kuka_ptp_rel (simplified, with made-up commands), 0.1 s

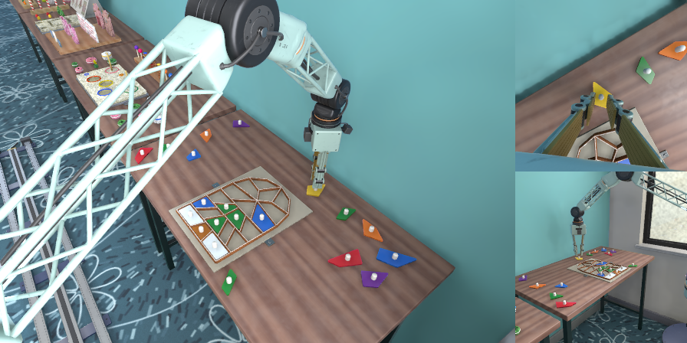R joints -13 59 72 0 48 51, 969 213 59, 0 0 -100, -61 -79 0, 30. Torso joints 154. Base. Camera 277 -363 863, 45 60 -66, 80 -60 0

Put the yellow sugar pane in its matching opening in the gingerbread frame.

PTP_REL {A1 0.00, A2 0.32, A3 0.05, A4 0.00, A5 -0.37, A6 0.00}
GRIP(29.5)
